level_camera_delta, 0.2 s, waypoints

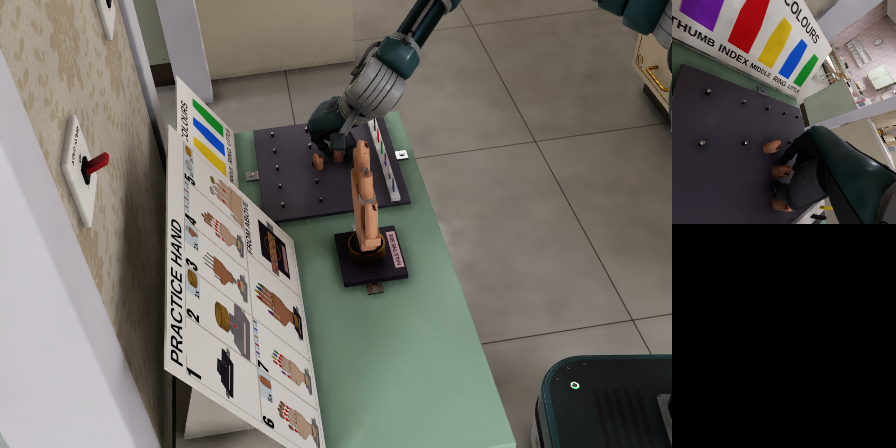R -50 890 1113, 13 97 21, -85 0 52, 13, tips 15 27 125, 15 67 126, 6 43 74, -10 40 66, -21 39 60. Base. Camera 905, -4 69 72, 100 6 0

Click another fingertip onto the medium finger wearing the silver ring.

R500500500500500500501t500501500i500500500m500500500r500500500l501500499 B500500500
